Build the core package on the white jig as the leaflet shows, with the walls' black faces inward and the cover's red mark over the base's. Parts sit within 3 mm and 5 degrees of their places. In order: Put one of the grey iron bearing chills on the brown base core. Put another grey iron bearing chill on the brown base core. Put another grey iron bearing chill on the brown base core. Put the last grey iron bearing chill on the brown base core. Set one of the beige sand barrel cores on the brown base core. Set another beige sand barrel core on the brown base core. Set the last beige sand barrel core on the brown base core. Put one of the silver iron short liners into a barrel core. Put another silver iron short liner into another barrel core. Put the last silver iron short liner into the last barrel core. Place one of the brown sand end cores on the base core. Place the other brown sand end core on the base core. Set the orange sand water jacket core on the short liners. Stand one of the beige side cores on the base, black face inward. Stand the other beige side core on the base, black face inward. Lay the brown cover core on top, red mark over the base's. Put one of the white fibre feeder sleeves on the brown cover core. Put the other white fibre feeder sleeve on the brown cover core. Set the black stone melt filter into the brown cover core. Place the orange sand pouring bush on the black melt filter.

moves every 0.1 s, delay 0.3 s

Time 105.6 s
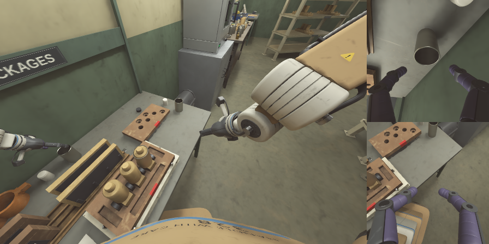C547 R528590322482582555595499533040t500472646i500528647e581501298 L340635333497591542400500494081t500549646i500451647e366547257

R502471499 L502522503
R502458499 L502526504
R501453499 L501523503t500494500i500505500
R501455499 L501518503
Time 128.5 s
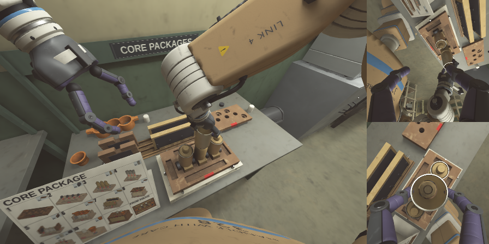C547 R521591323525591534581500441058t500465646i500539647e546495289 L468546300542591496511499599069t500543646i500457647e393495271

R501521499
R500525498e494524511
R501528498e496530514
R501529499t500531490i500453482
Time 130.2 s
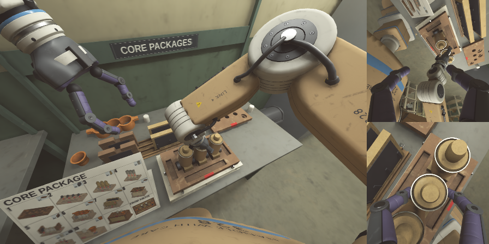C547 R521619324525590534581500441058t500465646i500539647e541518300 L467548300541591495513499599072t500544646i500457647e393496272

Rt500491500i500507500 L466545514503518508500i500499500
Rt500494500i500503500 L466544513504518508500
R501496498i500499500 L465545513505518508500
R500484498 L464546514505519508500
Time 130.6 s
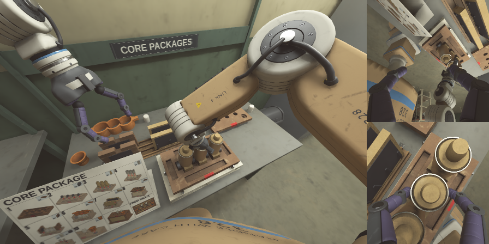C547 R521620324525591534581500441068t500460646i500544647e541518300 L455564306532594489534500594081t500549646i500451647e393498273

R499469498 L465546514505519507500
R499457498 L466544514506519507500
R500449498t500501500 L465545514507518507500
R501443499t500506500i500492500e508459481 L465545514508518506500
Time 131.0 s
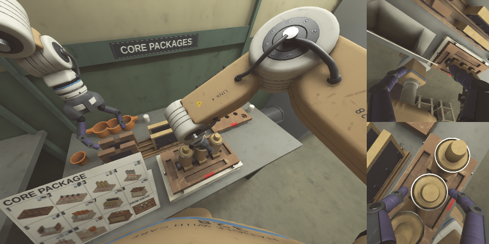C547 R521619323525591534581500441077t500454646i500547647e541516299 L441581311521597487555500584082t500549646i500451647e393504277

R502441499500500499500t500503500i500497500e507456475 L465545513508518506500e492529508
R501440499t500507500i500490499e507459473 L465543513508518505500e489534506
R501440499t500499500i500501500e507463469 L467541513507517504500e489534504
R501439499e506467468 L473535511506513503500e491531502
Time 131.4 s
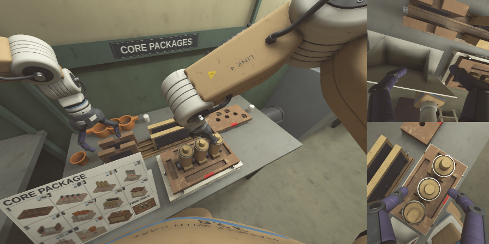C547 R520598323525590535581500441073t500455646i500545647e546502294 L424603318508599490577500563082t500549646i500451647e392511281

R501441498e504473470 L480526508505509503500e493524501
R502442498 L489513505
R502447499 L498503502
R502455499e492487473
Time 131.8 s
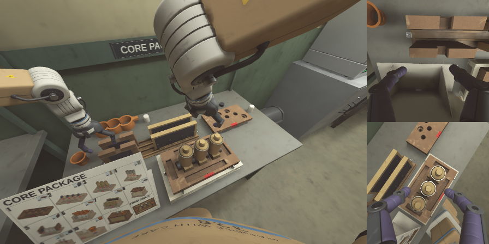C547 R521573323525590535581500441066t500458646i500541647e549485281 L410620324501600497590500543082t500549646i500451647e388524283

R501465499e490490475
R501480499 L501498499
R501492499
hold
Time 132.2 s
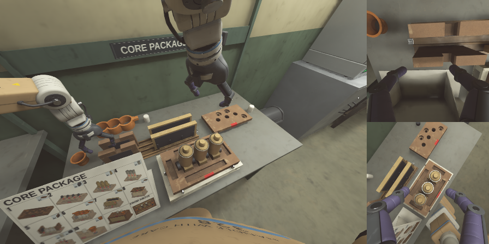C547 R521553323525590535581500441069t500457646i500542647e550477270 L407624325500600499592500540082t500549646i500451647e387528283

hold
hold
hold
R502500498
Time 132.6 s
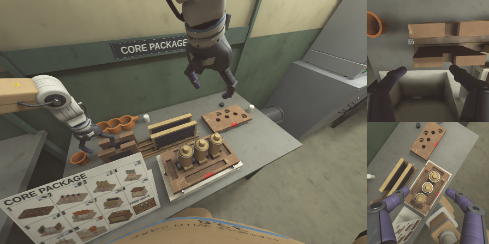C547 R520546323526590535581500441069t500457646i500542647e548476266 L407624326500600500592500540082t500549646i500451647e387528283

R503500498 L502497499
hold
hold
hold
L501509498
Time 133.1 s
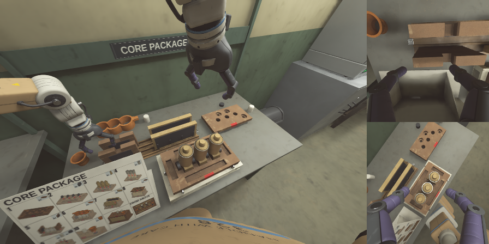C547 R521546323526590535581499441069t500457646i500542647e549476266 L407624326500600500592500540082t500549646i500451647e387528283

L501519498500501499500
L501522499
L501519499
L501515499
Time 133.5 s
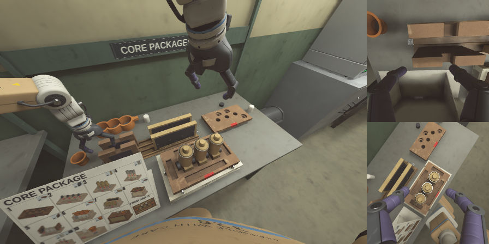C547 R521546323526590535581500441069t500457646i500542647e549475266 L407626326500600500592500540082t500549646i500451647e387529283

L501510499t500495500i500505500
L501505499
L501502498i500505500
Li500505500
